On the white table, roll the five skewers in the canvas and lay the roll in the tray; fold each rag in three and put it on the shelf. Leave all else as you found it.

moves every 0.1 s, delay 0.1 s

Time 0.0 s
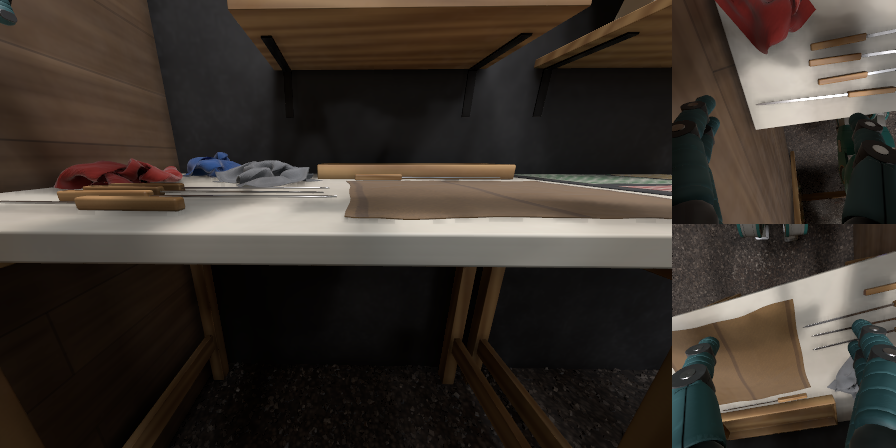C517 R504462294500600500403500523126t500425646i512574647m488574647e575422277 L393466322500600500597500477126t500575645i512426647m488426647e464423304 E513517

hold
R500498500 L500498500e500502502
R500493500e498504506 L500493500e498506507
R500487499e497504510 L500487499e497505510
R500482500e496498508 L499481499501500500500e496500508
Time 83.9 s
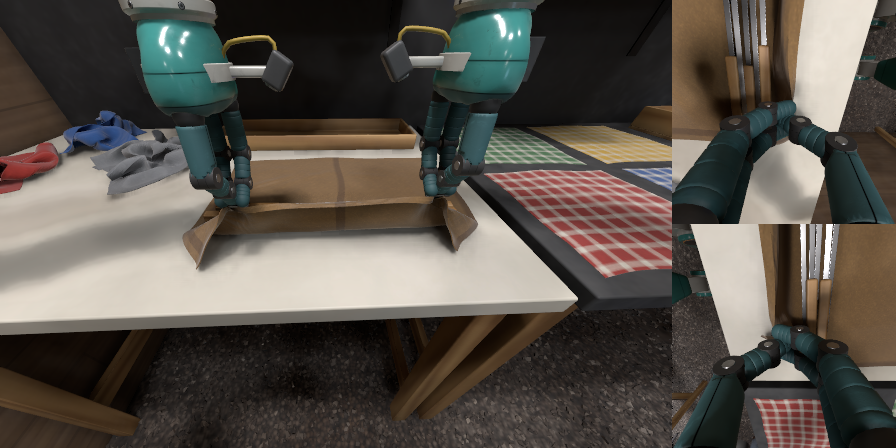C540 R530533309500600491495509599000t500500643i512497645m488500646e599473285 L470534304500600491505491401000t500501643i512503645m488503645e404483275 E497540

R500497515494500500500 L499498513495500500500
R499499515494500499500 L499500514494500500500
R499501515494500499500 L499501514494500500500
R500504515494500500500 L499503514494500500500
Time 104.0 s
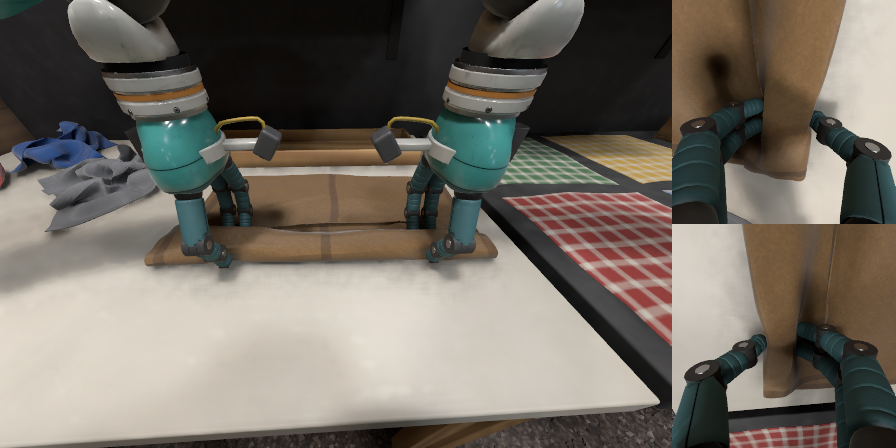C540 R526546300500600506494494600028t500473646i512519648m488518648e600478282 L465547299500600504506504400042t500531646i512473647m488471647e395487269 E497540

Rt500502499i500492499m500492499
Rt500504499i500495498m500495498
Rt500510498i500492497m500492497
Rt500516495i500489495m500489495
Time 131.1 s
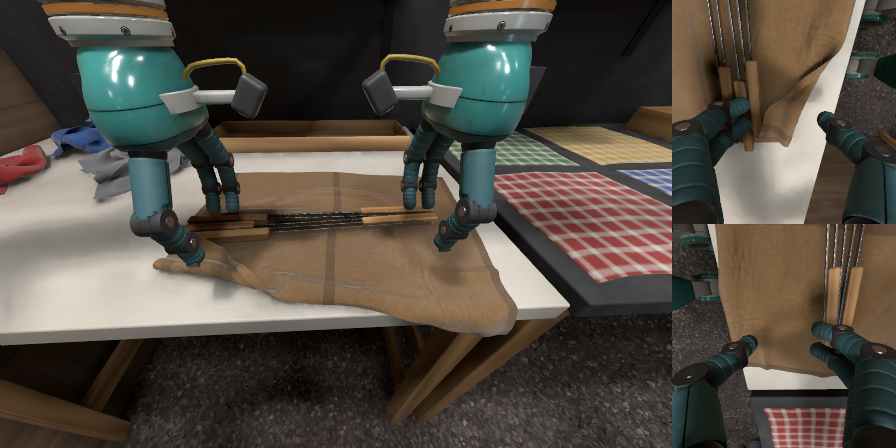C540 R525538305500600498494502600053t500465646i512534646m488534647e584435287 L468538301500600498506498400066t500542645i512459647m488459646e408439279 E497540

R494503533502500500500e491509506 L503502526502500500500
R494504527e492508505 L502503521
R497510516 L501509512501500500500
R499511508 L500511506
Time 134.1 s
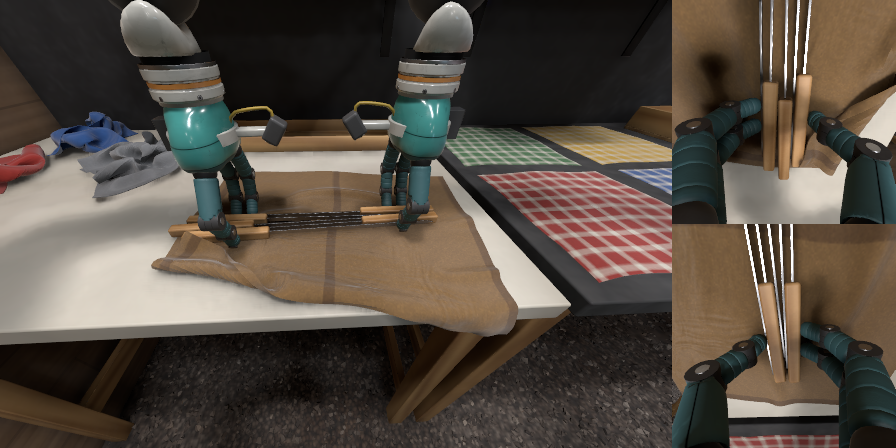C540 R523549315500600500494500600032t500474646i512524647m488523647e579445292 L467549309500600500506500400045t500532646i512471647m488469647e412447283 E497540

Rt500510497i500493498m500493498 Lt500491498i500506499m500507499
Rt500515495i500489497m500489497 Lt500486496i500510497m500511497
Lt500485497i500511498
Ri500489497m500489497
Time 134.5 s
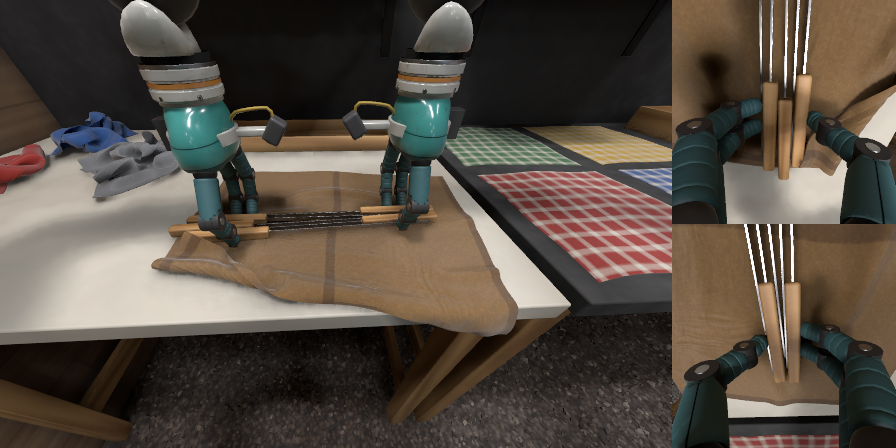C540 R523548315500600500494500600029t500476645i512523647m488523647e579445292 L467549309500600500506500400042t500530645i512471646m488471646e412447283 E497540

Lt500486497i500510498m500510498
hold
Lt500486496i500511498m500511498
hold
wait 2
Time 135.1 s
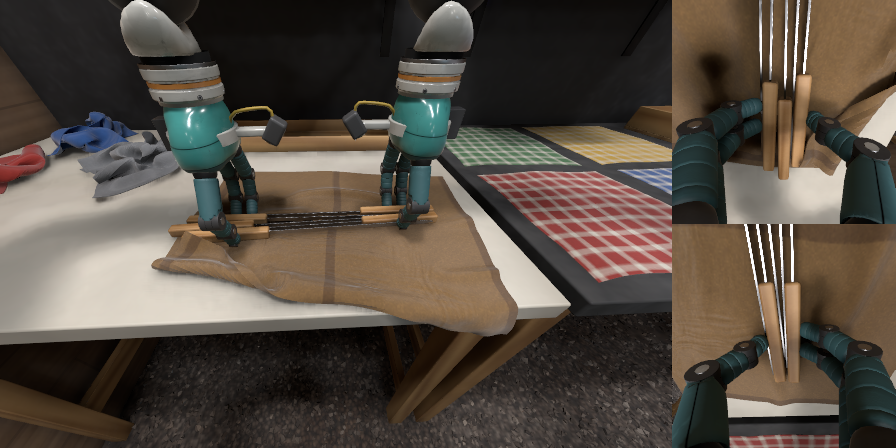C540 R523548315500600500494500600029t500476645i512522647m488522647e579445292 L467549309500600500506500400042t500530645i512471647m488471647e412447283 E497540

hold
hold
hold
hold
hold
hold
hold
hold
hold
hold
Rt500513496
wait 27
Ri500489496
hold
hold
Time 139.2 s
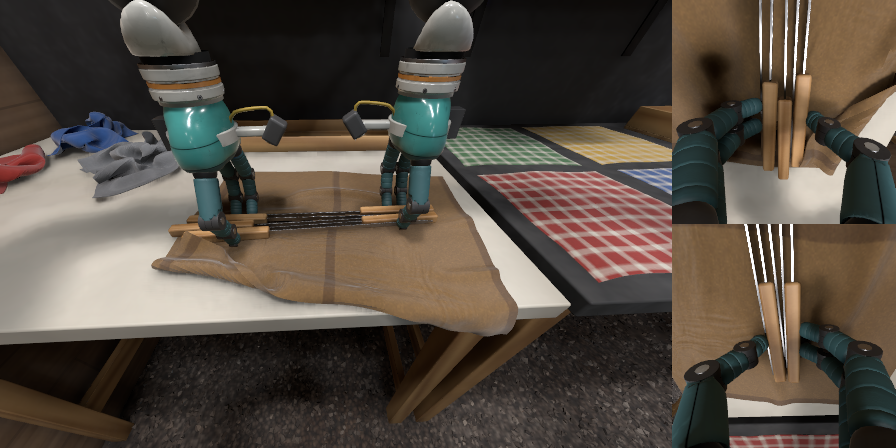C540 R523548315500600500494500600029t500476645i512522646m488522647e579445292 L467549309500600500506500400042t500530645i512471647m488471647e412447283 E497540

hold
Ri500490497
Rm500490497
hold
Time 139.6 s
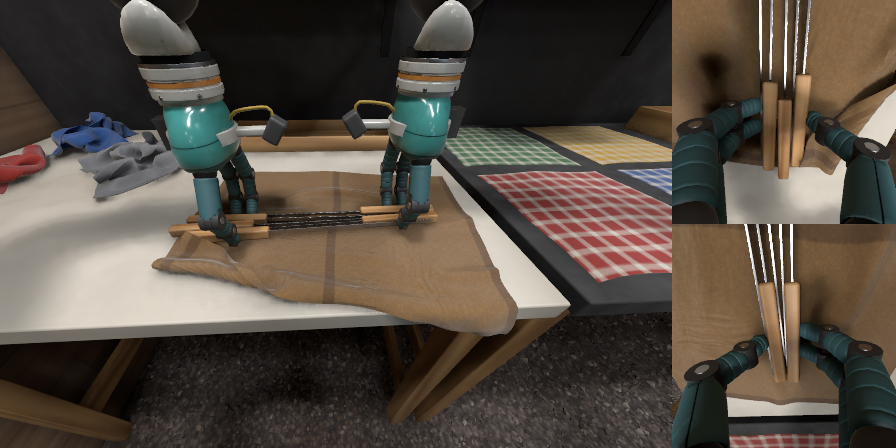C540 R523548315500600500494500600028t500476645i512522646m488522646e579445292 L467549309500600500506500400042t500529645i512471647m488471647e412447283 E497540

hold
R500501501 L500500500
R500499501 L500498501
R500497501 L500496501e502495499
R501495501i500490497 L501494502
R502494502i500490497 L502494503
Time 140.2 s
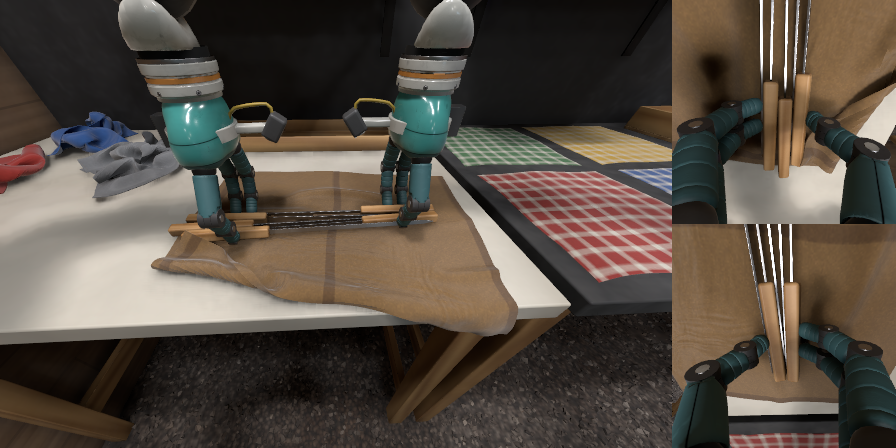C540 R523547316500600500494500600026t500478645i512521646m488521646e579444291 L468547309500600500506500400039t500528645i512472647m488472646e412445283 E497540

R502496503t500508498 L502498504t500493499i500507499m500507499
R504497506500501500500t500502500i500496500m500497500 L503499509500502500500t500500501i500502500m500502500
R506498509500503500500i500501501m500501501 L505500514500503500500t500500501i500502500m500502500
R508499511500504500500t500500501i500501501m500501501 L507500516500503500500t500498501i500502500m500502500
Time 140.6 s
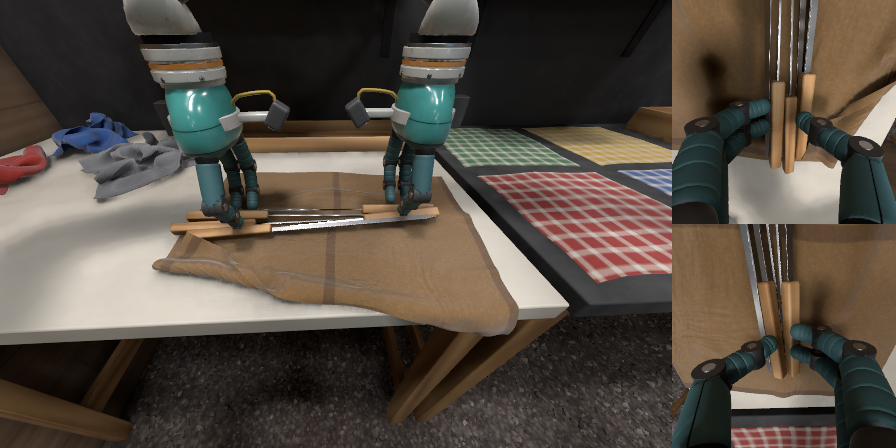C540 R525545318500600500496500600011t500485643i512514644m488514644e581444291 L469545313500600500504500400025t500521644i512479646m488479645e414446284 E497540

R509500511500504500500t500502500i500499500m500499500 L508500518500504500500t500496500i500503500m500503500
R508500511500503500500t500503500i500498500m500498500 L508500519500504500500t500495499i500504499m500504499
R508500511500503500500t500501502i500499502m500499502 L508500519500504500500t500495498i500505499m500505499
R508499511500504500500t500501502i500499502m500499502e501499500 L508500518501504500500t500494498i500506499m500505499
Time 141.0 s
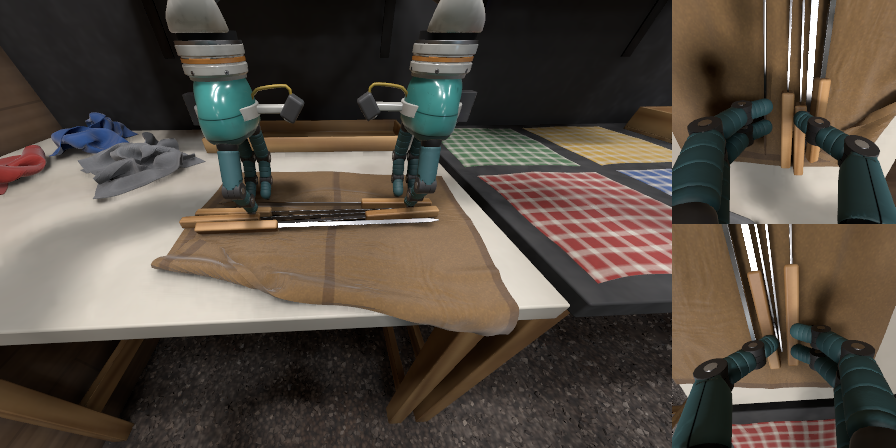C540 R529545323500600500502500600009t500487644i512513645m488513645e583445291 L473545321500600499498499400016t500516643i512483645m488483645e418450286 E497540

R508500511500504500500t500502501i500498501m500498501 L507500516501503500500t500502503i500500502m500499502
R506501509t500504500i500495500m500495500 L506501513500502500500t500502503i500501502m500501502
R504502506501502500500t500505500i500495500m500495500 L504502510500502500500t500501503i500502502
R502504503i500495500m500495500 L502504506t500497500i500504500m500504500
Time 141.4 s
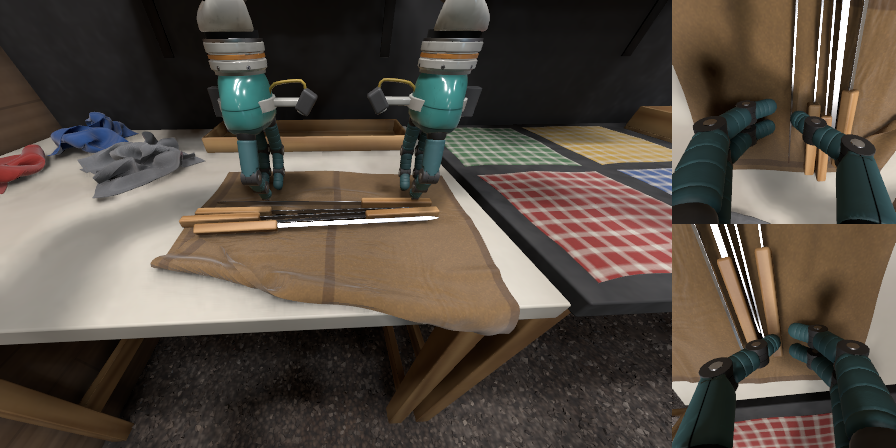C540 R531545327500600500505500600004t500489645i512511647m488511647e583445291 L475545327500600500494500400015t500516645i512485647m488484646e422452287 E497540

R501506501t500504500i500495500m500495500 L501505503t500495500i500506500m500505500
R500506500t500501500i500499500m500499500 L500506501t500495500i500506500e504500501
R500506500t500506498i500495498m500495498 L500506500t500496500i500505500m500504500e503500501
R500504500t500510495i500492496m500492496 L500504500t500495500i500506500m500505500
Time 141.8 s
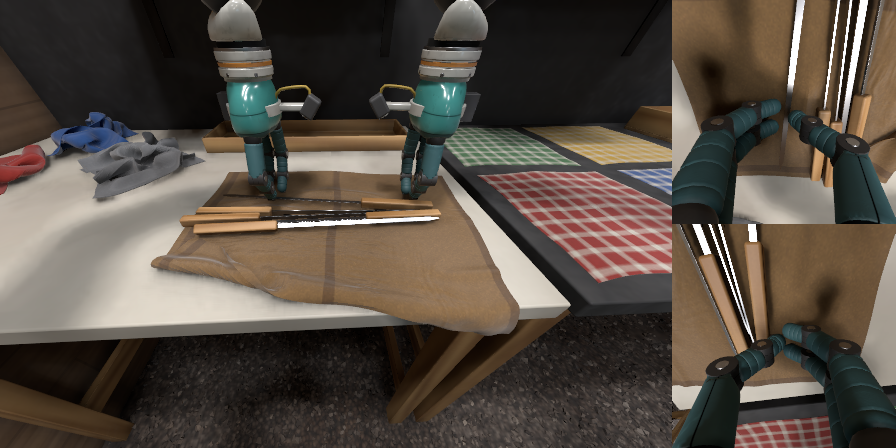C540 R532547327500600500507500600000t500493645i512507647m488506647e583447291 L476547328500600500494500400005t500511645i512491647m488488646e424453288 E497540

R500503500t500512494i500490496m500490496 L500503499t500495500
Rt500507496i500494497m500494497 L500501500m500505500
Rt500500501i500500501m500499500 Lt500499500i500502499m500501500
Ri500501500m500500501 Lt500494497i500506497m500505498
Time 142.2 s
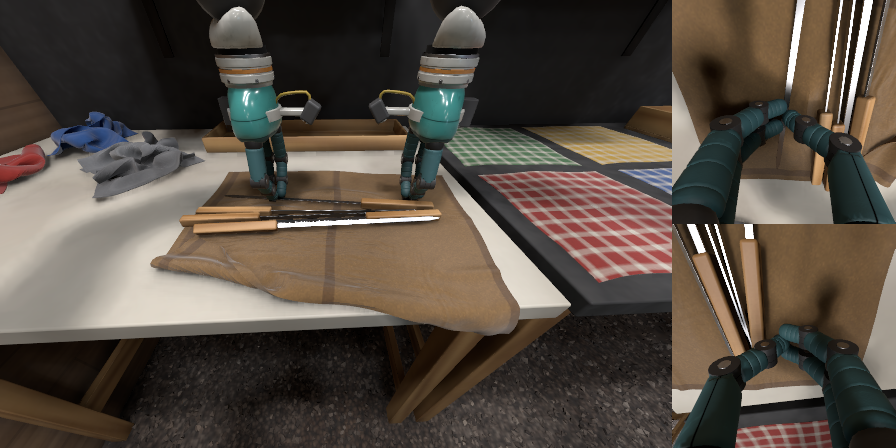C540 R532548327500600500507500600000t500496644i512504646m488504646e583447291 L476548328500600500494500400000t500506645i512495647m488494646e424453288 E497540

Lt500489495i500509496m500508497
Ri500499500m500499500 Lt500488494i500510496m500509496
Rt500497499i500502500m500502499 Lt500495497i500503498m500503498
R500499500t500490501i500508501m500508500 L500499500t500507500i500493500m500493500
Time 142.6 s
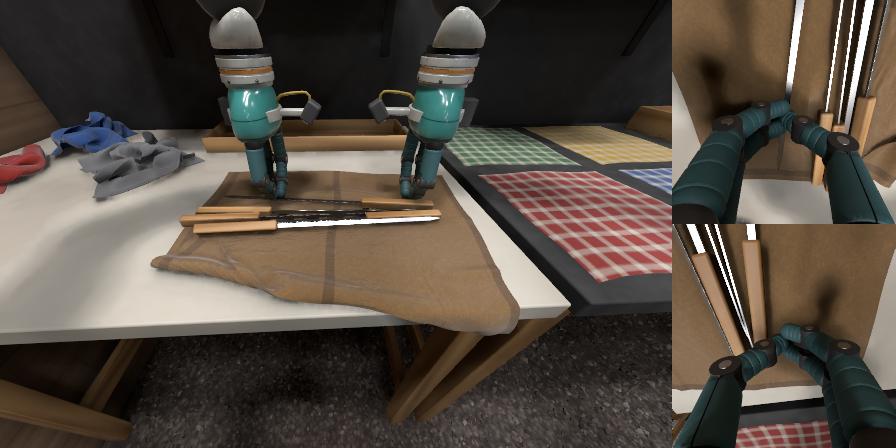C540 R532548327500600500507500600000t500495645i512505646m488505646e583447291 L476548328500600500494500400000t500504644i512497646m488496646e424453288 E497540

Rt500486500i500512500m500512500 Lt500514501i500486501m500487501
R500498500t500488501m500511501 L500499500t500514502i500486501
Ri500507500 L500499500t500510501m500491501
R500499500 L500498500
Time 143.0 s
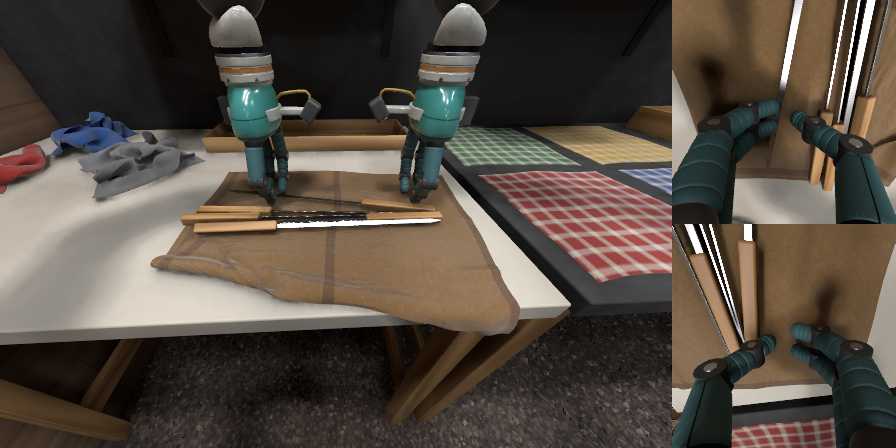C540 R532548327500600500507500600017t500482645i512516646m488516647e583447291 L476548328500600500494500400017t500518646i512484647m488484646e423453288 E497540

Rt500499500
hold
hold
R500497500t500496500i500504500m500505500 L500498500t500496500i500505500m500504500
R500494500t500488500i500512500m500513500 L499495500t500495500m500505500
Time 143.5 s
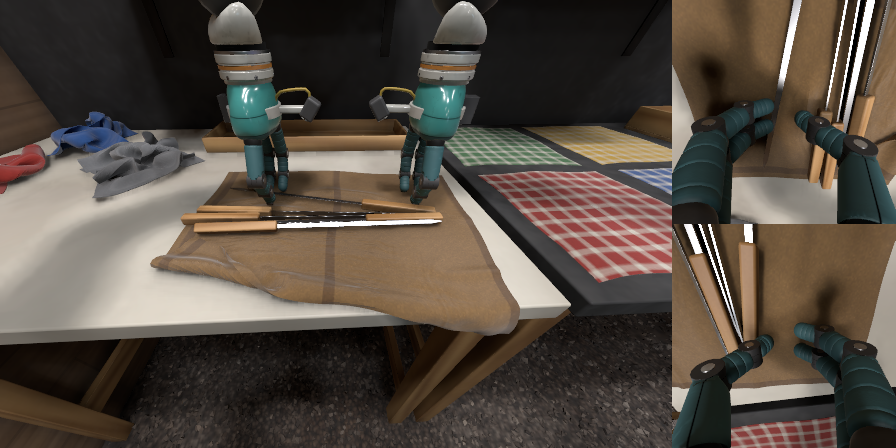C540 R532547327500600500507500600023t500479645i512520646m488519647e583447291 L476547328500600500494500400017t500518645i512484647m488484647e423453288 E497540

R499491500t500480500i500520500m500521500 L499491499i500505500m500505500
R499488499t500475500i500526500m500525500 L499489499t500495500i500504500m500505500
R499486499t500474500i500527500m500526500 L497488499t500497499i500503499m500502499
R499487499i500519500 L495488499t500498500i500502500m500502500
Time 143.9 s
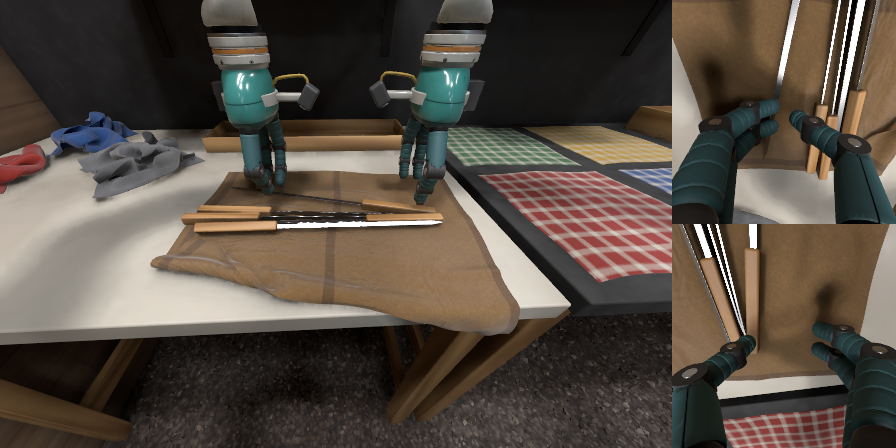C540 R531542327500600501507499600072t500455646i512544647m488544647e584444290 L475543328500600500494500400008t500513645i512488647m488488646e422450287 E497540

R497490498500499500500 L489491496500499500500t500497499i500504499m500503499
R496493496501498500500m500504499 L482494493500498500500t500500501i500501500m500501500
R495495494502497500500 L474497491500497500500t500497499i500503499m500502499
R494497493502497500500 L469499490500497500500t500501501i500499501m500500501e476491489
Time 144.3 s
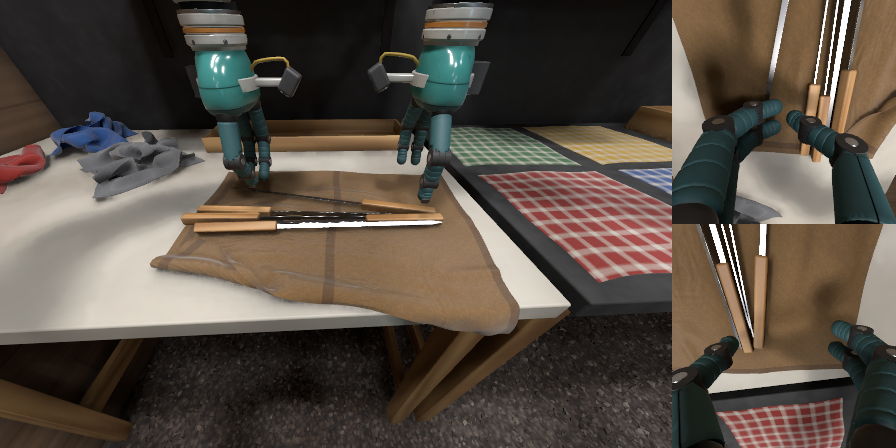C540 R530538325500600502504498600091t500445646i512554647m488554647e584441289 L467540325500600500496500400004t500511645i512491646m488490646e414447284 E497540

R493498493502497500500e495492499 L467500489500497500500
R493499493503497500500e495492499 L467500488500497500500m500499501
R493499493503497500500 L467500488500497500500i500499500
R494500493502497500500 L467502488499497500500
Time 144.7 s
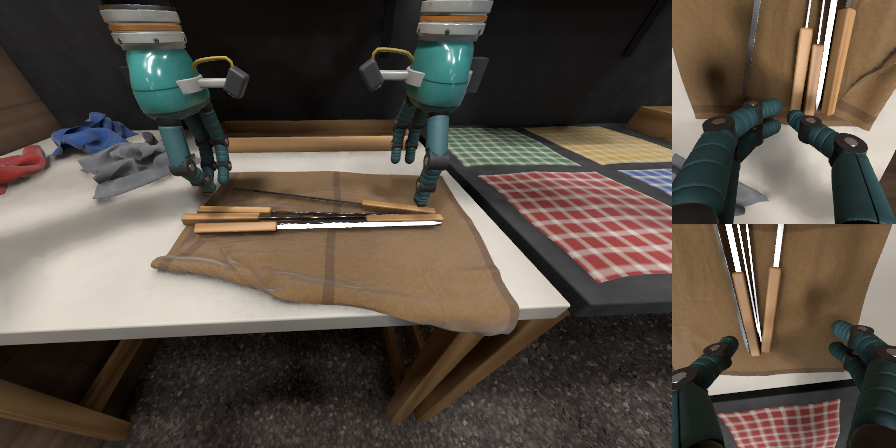C540 R527538322500600506499494600092t500445646i512554647m488554647e583439289 L453540320500600501501501400006t500512646i512490647m488489647e403444278 E497540

R495499494503497500500 L471502489499497500500
R496500494503497500500 L476504490
R496502495503499500500 L483506492500499501500
R497503495504500500500 L488508493
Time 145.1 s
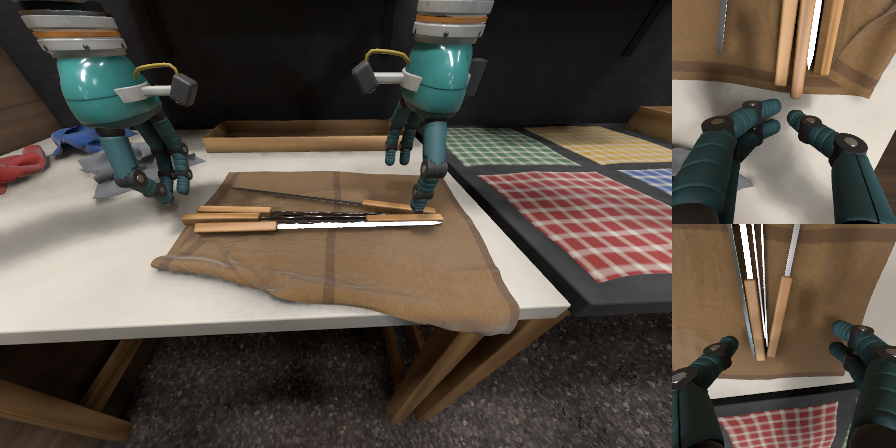C540 R525538320500599511496489599092t500445646i512554647m488554647e582437289 L442541316500600500504500400006t500512646i512489647m488489647e395444273 E497540

R499502497503500500500 L493507495
R500501498502500500500 L496505497
L498502499
hold
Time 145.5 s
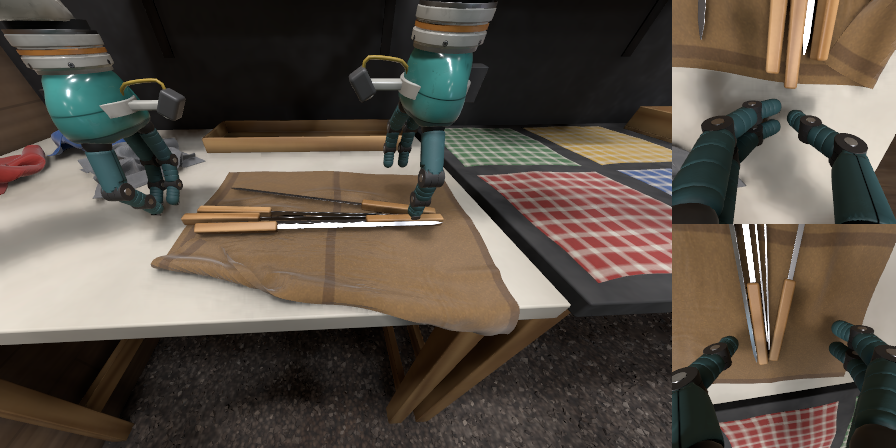C540 R525539319500599514496486599092t500445646i512554647m488554647e581436289 L440544314500600500504500400006t500512646i512489647m488489647e393445272 E497540

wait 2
L501502501
L501504501
L501508501
L502510502
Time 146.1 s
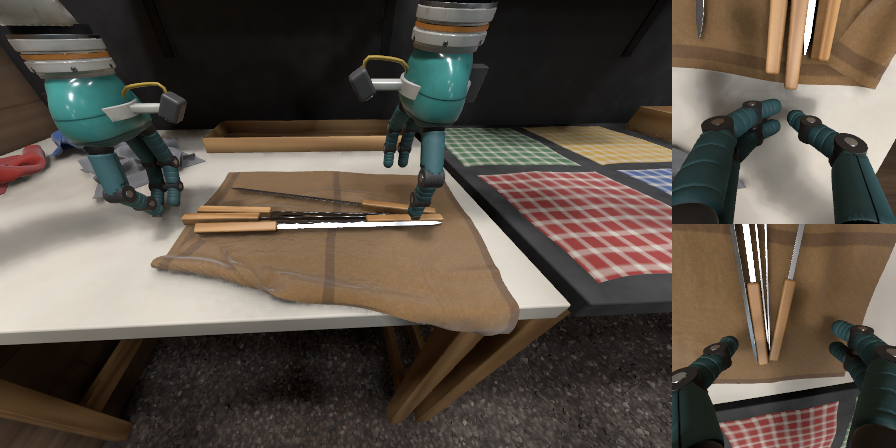C540 R525539319500599514496486599092t500445646i512554647m488554647e581436289 L440545315500600500504500400006t500512646i512489647m488489647e394446272 E497540

L504509502
L505507502
L507504501e506500505
L509501500e507498504
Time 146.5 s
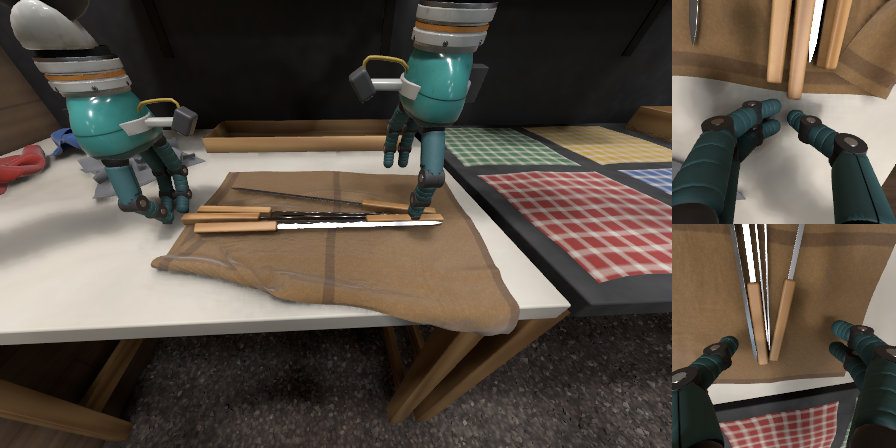C540 R525539319500599514496486599092t500445646i512554647m488554647e581436289 L442549315500600500504500400006t500512646i512489647m488489647e396448274 E497540

L511500500e506499504
L510499501e506499504
L510501499
L510499501
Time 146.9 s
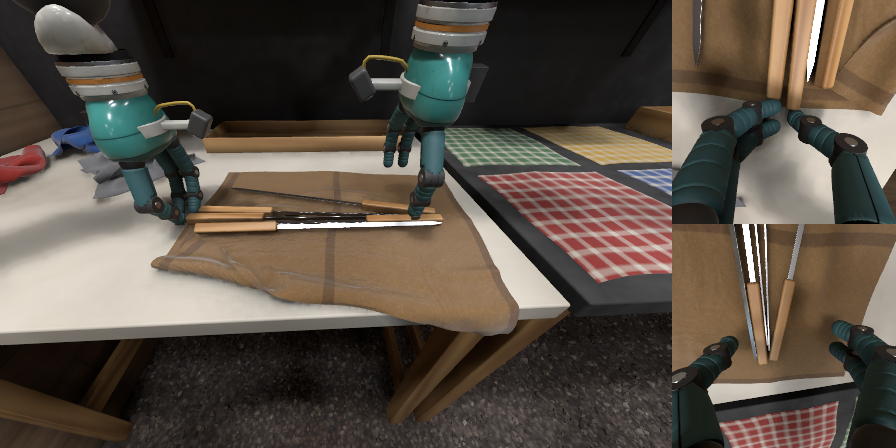C540 R524539319500599514496486599092t500445646i512554647m488554647e581437289 L447549316500600500504500400006t500512646i512489647m488489647e399447276 E497540

L510500500
L510500500
L511500500
L510500500
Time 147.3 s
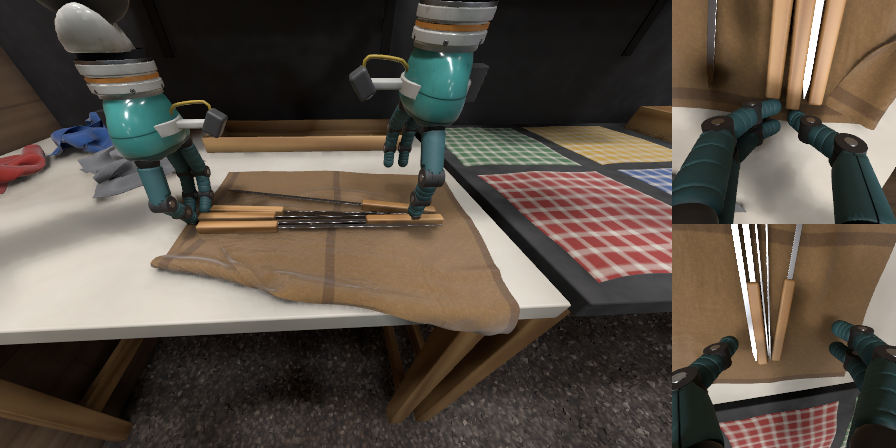C540 R524539319500599514496486599092t500445646i512554647m488554647e581436289 L451548316500600500504500400006t500512646i512489647m488489647e402448278 E497540

L507500500
L505500500
hold
hold
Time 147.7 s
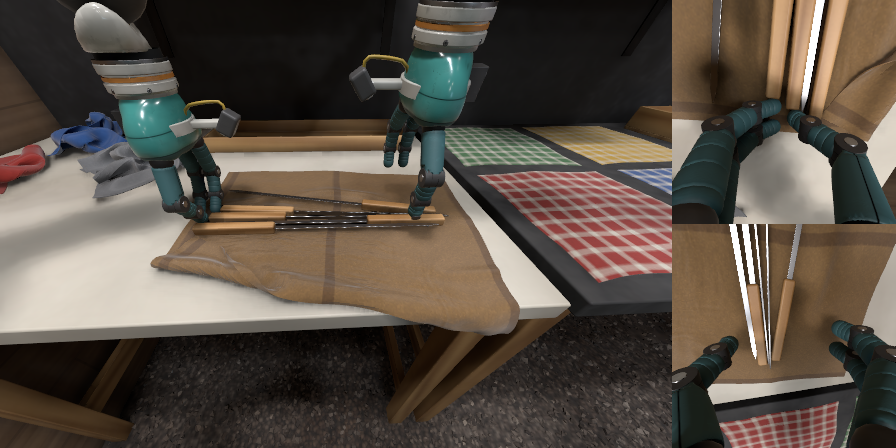C540 R524539319500599514496486599092t500445646i512554647m488554647e581436289 L453548315500600500504500400006t500512646i512489647m488489647e403448279 E497540

hold
L499498500t500508500i500492500m500492500
L499495500t500516500i500484500m500484500
L499490500t500523500i500478500m500478500
L499487500t500526500i500475500m500475500
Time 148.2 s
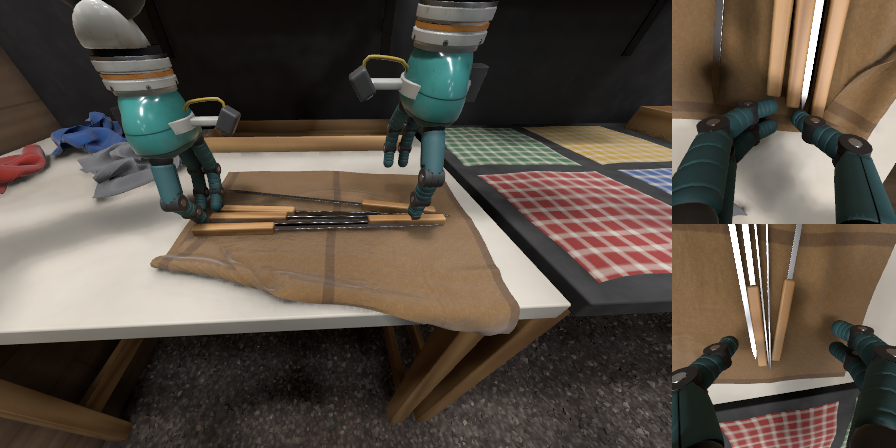C540 R524539319500599514496486599092t500445646i512554647m488554647e581436289 L453546315499600500504500400033t500526646i512476647m488476647e402447278 E497540

L500486500t500528500i500472500m500471500
R500501501 L502488500t500522499i500477499m500477499
L510492500502500500500i500485499m500485499e505492501
R499502500 L517495501505500500500e510492504
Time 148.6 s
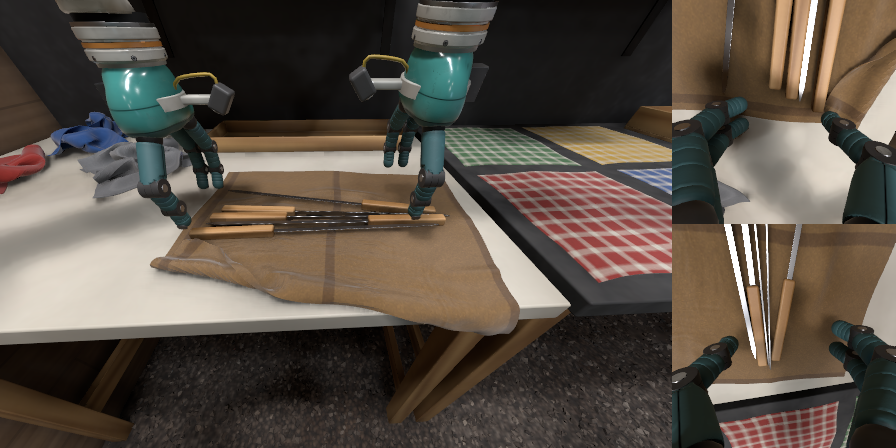C540 R524539319500599514496486599092t500445646i512554647m488554647e581437289 L455541316500600501504501400088t500553646i512449647m488448647e403444278 E497540

R499502500 L522497502506500500500t500502500e513494506
R499502501 L524499502506500500500
R499503501 L523500501506500500500
R499504501 L519502501506500500500
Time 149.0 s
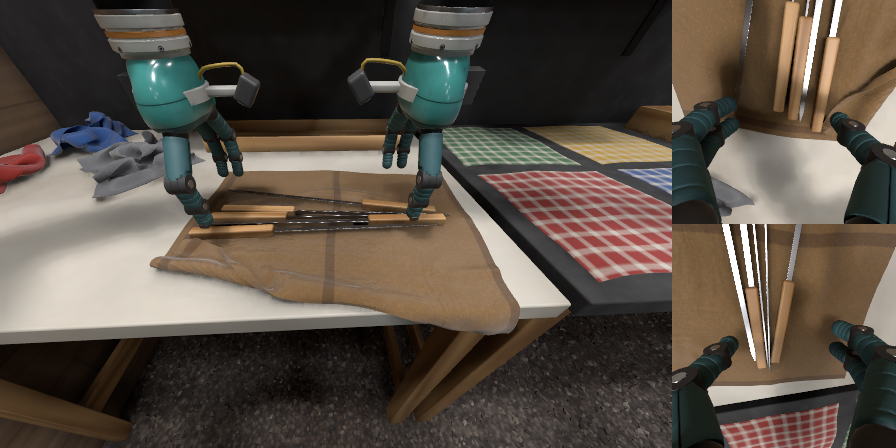C540 R524540320500599514496486599092t500445646i512554647m488554647e581437289 L465540316499599511504511401093t500556645i512446646m488446646e409442281 E497540

R499506501 L512504501
R499507500 L506506501
R500508500 L502508501
R500508501 L501508500
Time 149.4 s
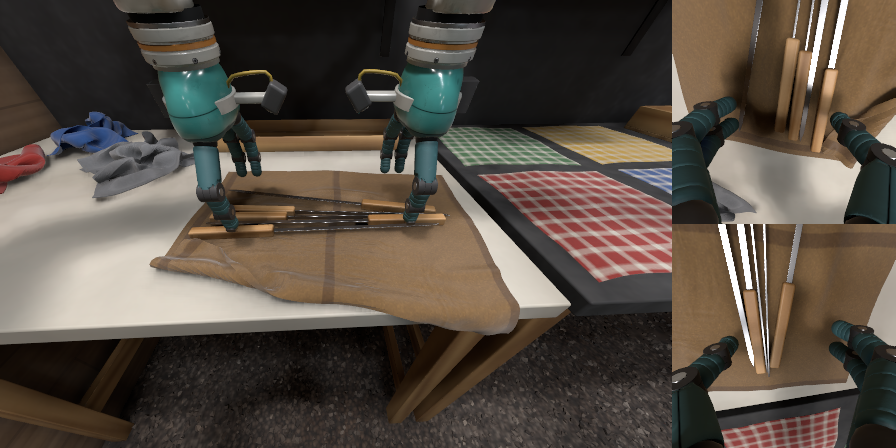C540 R524542320500599514496486599092t500445646i512554647m488554647e580439290 L468542317499599514504514401093t500556645i512446646m488446646e412443282 E497540

R500508501 L500508500
R500508500 L499508500
R500506500 L499507500
R500504500 L500504500
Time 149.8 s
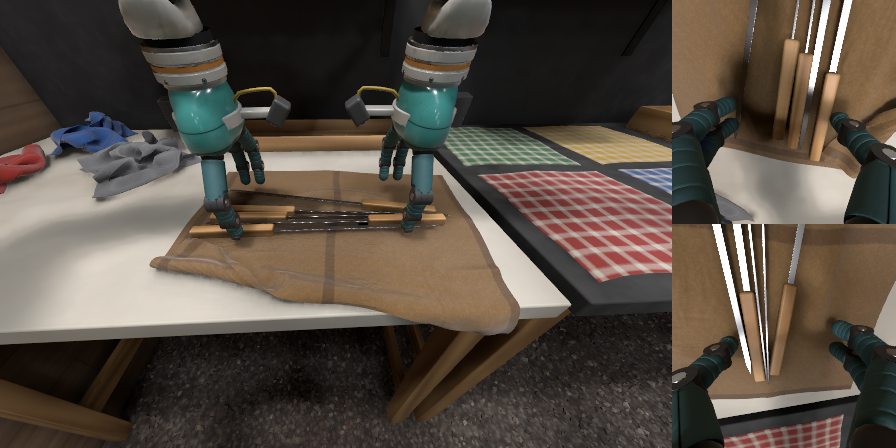C540 R524546320500599514496486599092t500445646i512554647m488554647e579441291 L468546317499599514504514401093t500556645i512446646m488446646e412445283 E497540

L500502500
hold
hold
hold
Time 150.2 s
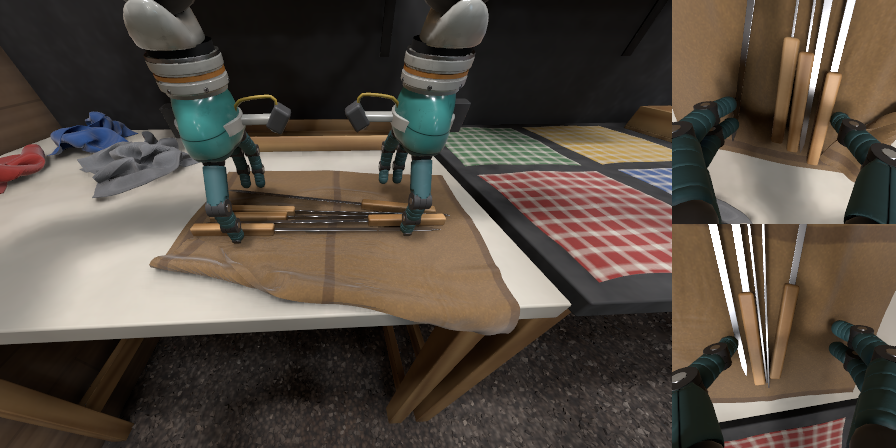C540 R524546320500599514496486599092t500445646i512554647m488554647e579442291 L468547317499599514504514401093t500556645i512446646m488446646e412446283 E497540

R500500502 L500500501
R500500504e497498500 L500500504
R500500506 L501500507
R501499508 L501500509
R501500508 L500500510
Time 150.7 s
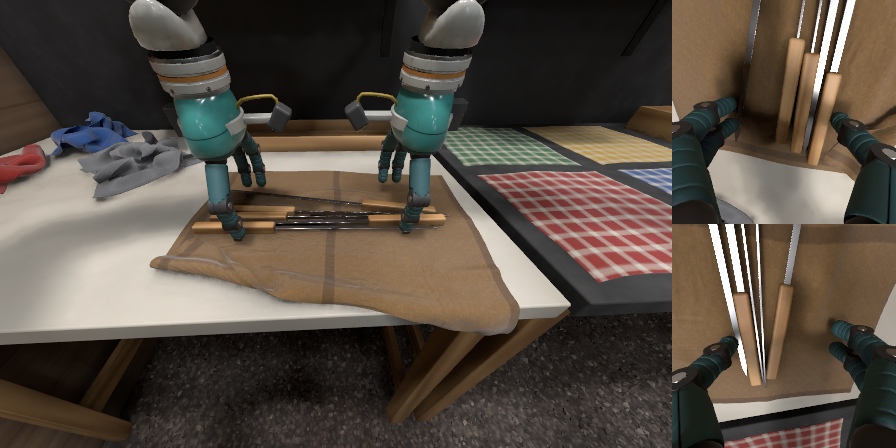C540 R524546322500599514496486599092t500445646i512554647m488554647e578442291 L468547319500599514504514401093t500556645i512446646m488446646e413447284 E497540

R501500509 L500499510
R500500509 L500500510
R500500510 L500500511e505500502
R500500509 L500500511
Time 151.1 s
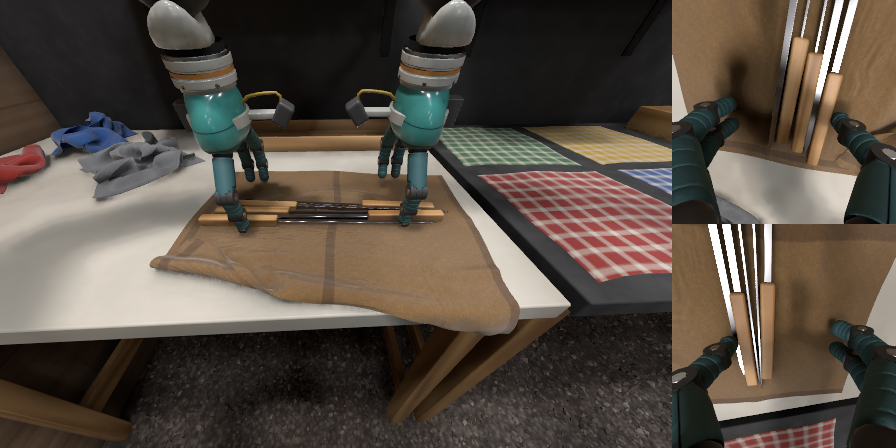C540 R524546326500599514496486599092t500445646i512554647m488554647e578443292 L468547324500599513504513401093t500556645i512446646m488446646e414447284 E497540

R500500509 L500499510
R500500509 L500500510
R500500510 L500500510
R500500509 L500500510
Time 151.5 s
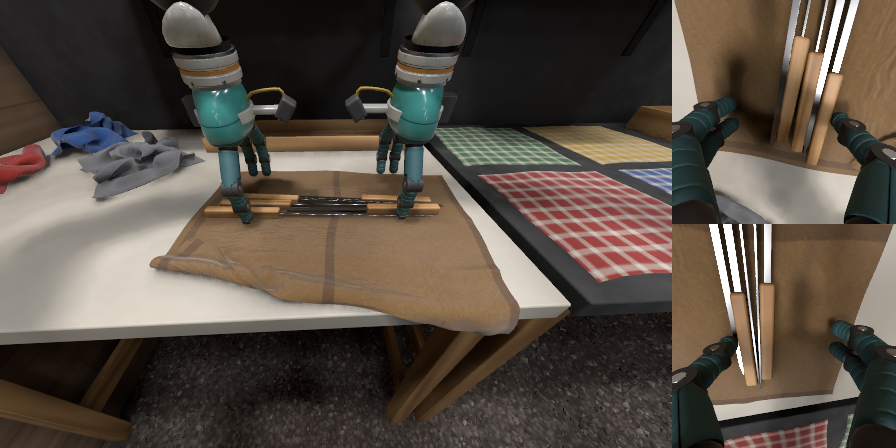C540 R524546331500599514496486599092t500445646i512554647m488554647e578445292 L468547328500599513504513401093t500556646i512446646m488446646e416449285 E497540

R501500509 L500500510
R501501509 L500500510
R500500508 L500500510
R500500507 L500500507
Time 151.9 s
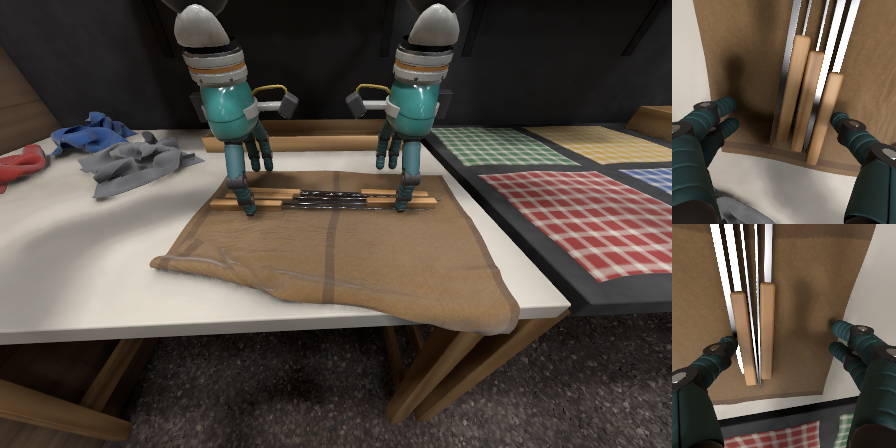C540 R524547334500599514496486599092t500445646i512554647m488554647e577446292 L468547332500599513504513401093t500556646i512446646m488446646e417450286 E497540

R500500505 L500500505
hold
hold
hold
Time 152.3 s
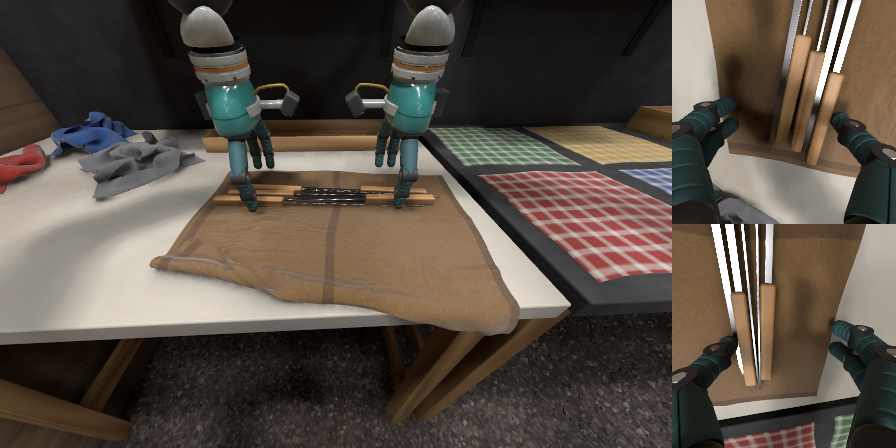C540 R524546336500599514496486599092t500445646i512554647m488554647e577447293 L469547334500599513504513401093t500556646i512446646m488446646e418451286 E497540

R500498500t500511500i500492500m500492500 L500498500t500489500i500509500m500509500
R501495499t500515500i500489500m500488500 L500495499t500486500i500513500m500512500
R501491499t500513500i500489500m500488500 L499491499i500513500m500512500
R501489499t500506500i500488500m500488500 L498489499i500512500m500512500
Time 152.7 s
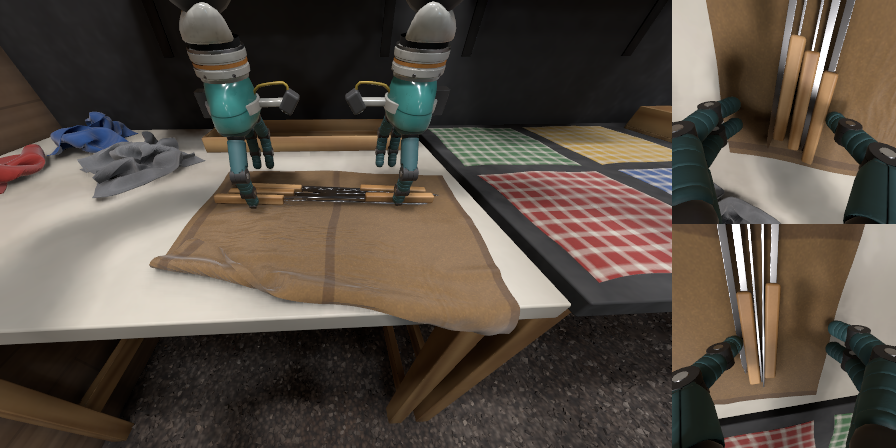C540 R525545335500599514496486599074t500455646i512546647m488546647e578446292 L469545334500599514504514401074t500546646i512455646m488455646e417450286 E497540

R503490499i500488500m500488500e502491497 L497490500t500497500i500512500m500512500
R506492501499501500500t500502500i500488500m500488500 L496492503t500497500i500512500m500512500
R511494507499503500500t500506500i500488500m500488500 L493494510501501500500t500493500i500512500m500512500
R516499511499504501500t500511500i500488500m500488500 L490499515501501501500t500488500i500512500m500512500
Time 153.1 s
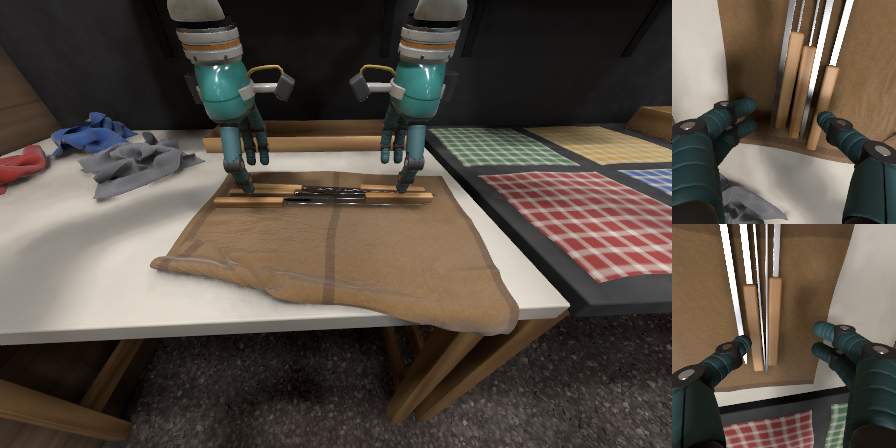C540 R526541336500599514497486599056t500459646i512533647m488532647e579443291 L467541335500599514504514401056t500541646i512469646m488468647e416448285 E497540

R518500513499504501500t500512500i500488500m500489500 L488500519501501501500t500488500i500510500m500511500
R519501513499504500500t500512500i500494500m500495500 L489501519t500488500i500505500m500505500e502504502
R517501512500504500500t500506500i500499500m500499500 L489501518501501500500t500497500i500501500m500501500
R514503511499504501500t500505499i500495499m500496499 L490502517500502500500t500496499i500504499m500504499
